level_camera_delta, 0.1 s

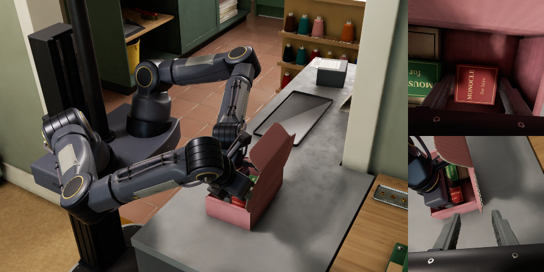R 52 694 830, 32 79 52, 75 12 -65, 45. L 53 871 979, 9 99 -5, -50 1 -86, 67. Base. Camera 888, -2 55 84, 100 4 0

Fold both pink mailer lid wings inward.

R500500500500500500500 L499485500500500500505 B500500500
